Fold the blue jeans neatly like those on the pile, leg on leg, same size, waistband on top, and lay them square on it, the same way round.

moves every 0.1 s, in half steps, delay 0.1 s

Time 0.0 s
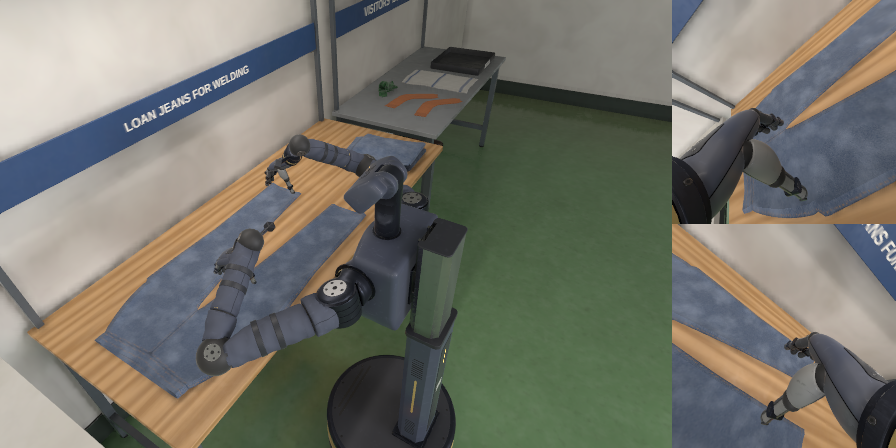C539 R434720586500600500416500554096t515488623i521606624m504606625r487607622l472604602e516714606 L410737490500600500584500446096t515512623i521394624m504394625r487393622l472396602e414719403

hold
R509498509500504500500
R525498521500508500500e530484514
R537498531500510500500e547480518
R541496537502512500500
R542496539502514502500
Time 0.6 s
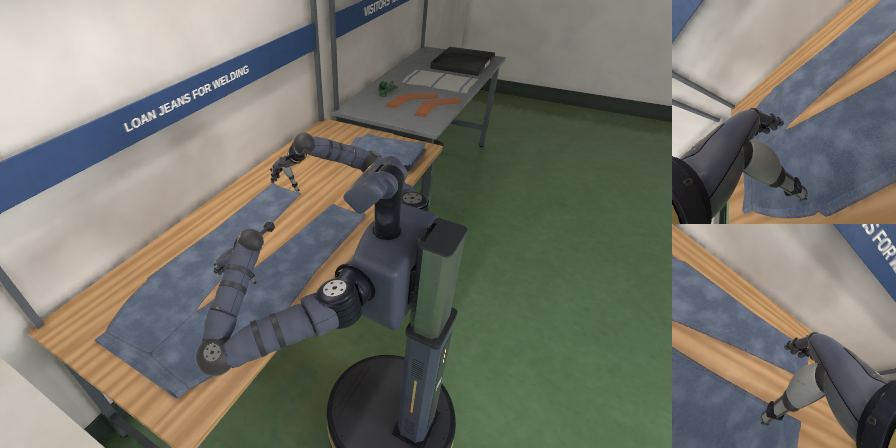C539 R441720592500600501420500560096t515488623i521606624m504606625r487607622l472604602e524711609 L410737490500600500584500446096t515512623i521394624m504394625r487393622l472396602e414719403

R540496539502514500500
R544498541500516500500
R546496542500516500500
R549496546502516500500
R551496548502516500500
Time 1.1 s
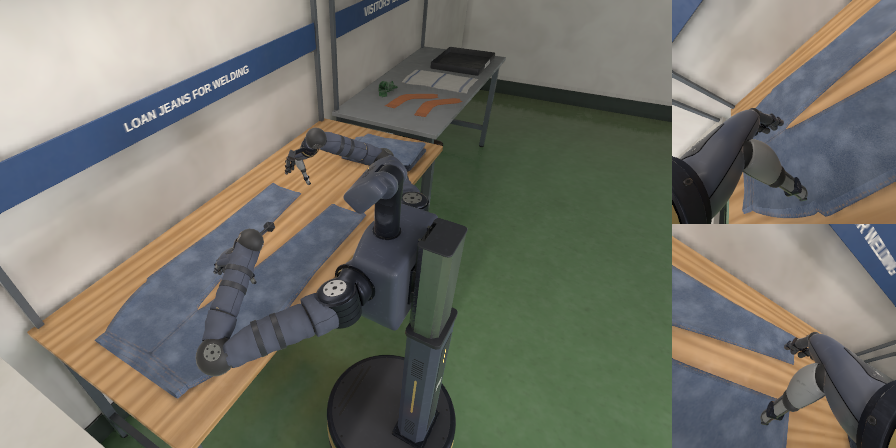C539 R453719603499600502429498571096t515488623i521606624m504606625r487607622l472604602e536711612 L410737490500600500584500446096t515512623i521394624m504394625r487393622l472396602e414719403

R551496548502518500500
R553496547502518500500
R555496549502518500500
R556496553500518500500
R558494555500520500500
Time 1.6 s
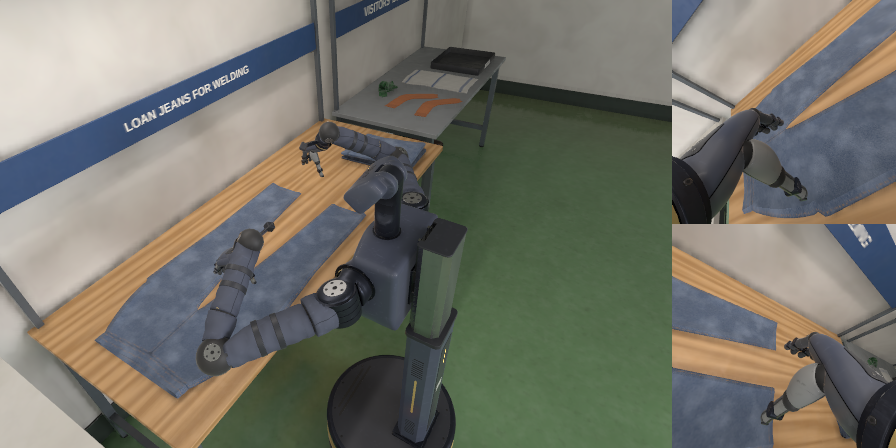C539 R467718617500600503442497581096t515488623i521606624m504606625r487607622l472604602e549711613 L410737490500600500584500446096t515512623i521394624m504394625r487393622l472396602e414719403

R558496555502520500500
R558496555502520500500
R560496555502520500500
R560496555502520502500
R560496557502520502500
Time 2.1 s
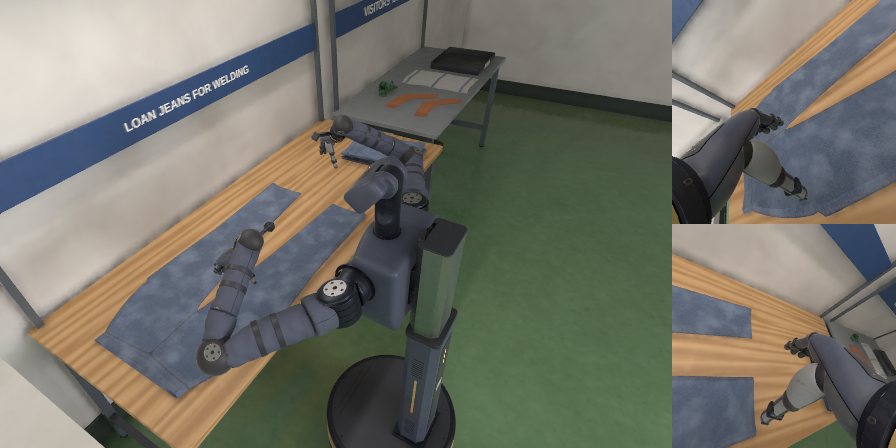C539 R483717632499600504458496591096t515488623i521606624m504606625r487607622l472604602e563711612 L410737490500600500584500446096t515512623i521394624m504394625r487393622l472396602e414719403

R562494556502520500500
R562494556502520500500
R560494557502520500500
R560496557502522500500
R560496557502522500500
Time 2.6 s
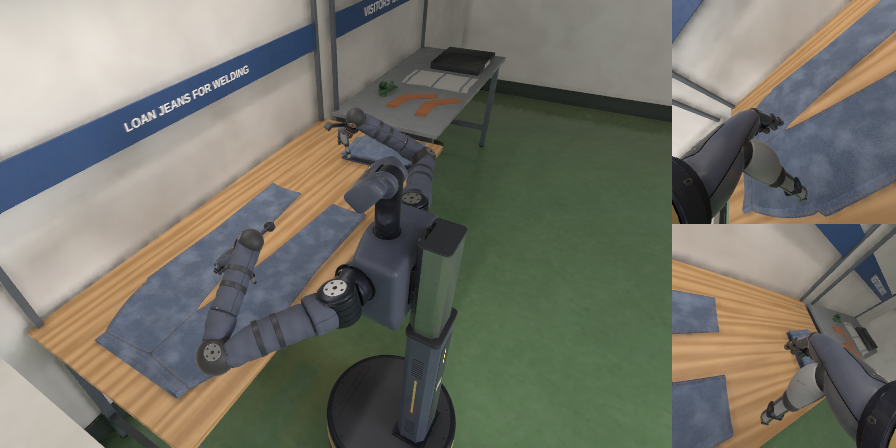C539 R500715647500600506476495597096t515488623i521606624m504606625r487607622l472604602e574710610 L410737490500600500584500446096t515512623i521394624m504394625r487393622l472396602e414719403

R560496557502520500500
R560496555502520500500
R560496555504520499500
R558496555504520501500
R556494553502518502500
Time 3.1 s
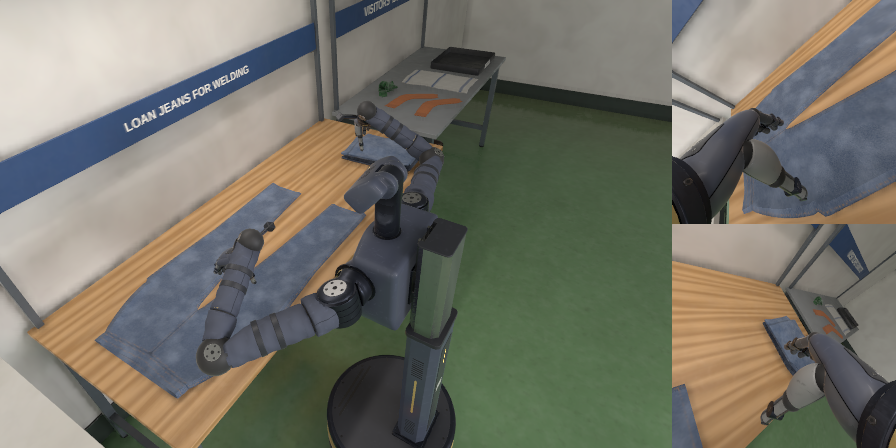C539 R516714662501600508495492600096t515488623i521606624m504606625r487607622l472604602e581710607 L410737490500600500584500446096t515512623i521394624m504394625r487393622l472396602e414719403

R555496551502518500500
R555496549502518500500
R553496549502518500500
R551494548502518500500
R549496546502518500500
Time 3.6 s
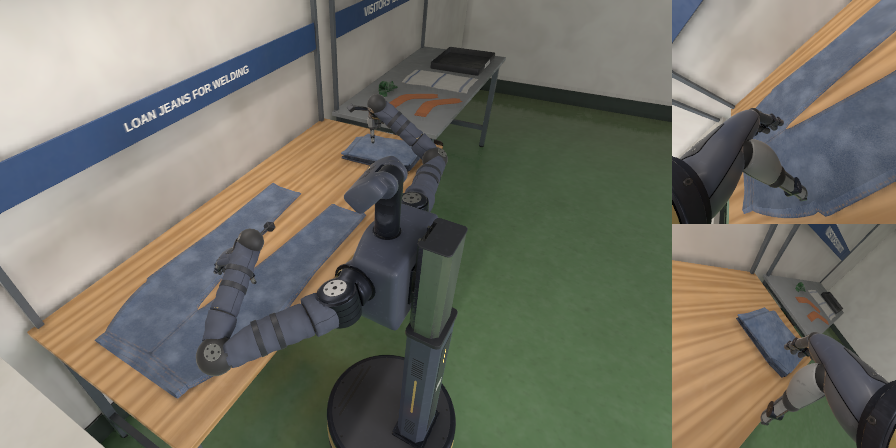C539 R531713676502600508512492599096t515488623i521606624m504606625r487607622l472604602e582710607 L410737490500600500584500446096t515512623i521394624m504394625r487393622l472396602e414719403

R546496544502516500500
R546496542502516500500
R544496543502516500500
R542498541502514500500
R541498537502514500500
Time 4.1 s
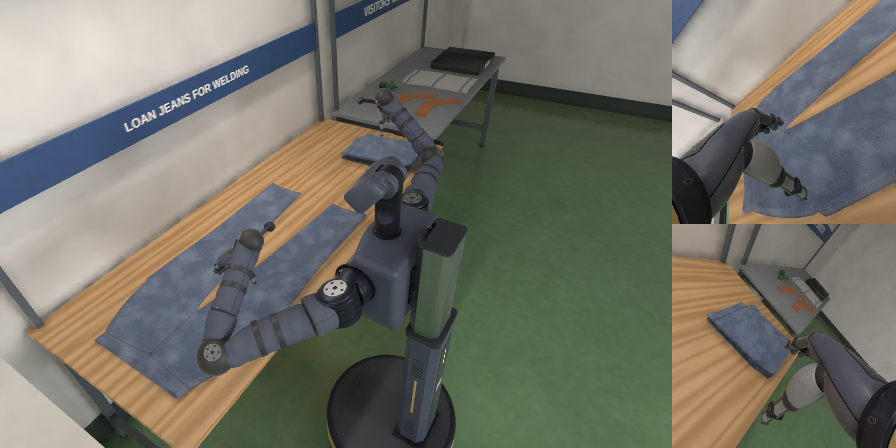C539 R543712688503600509526491596096t515488623i521606624m504606625r487607622l472604602e580709608 L410737490500600500584500446096t515512623i521394624m504394625r487393622l472396602e414719403

R539496535502514500500
R535496534504512499500
R525498523502508500500
hold
R502498502
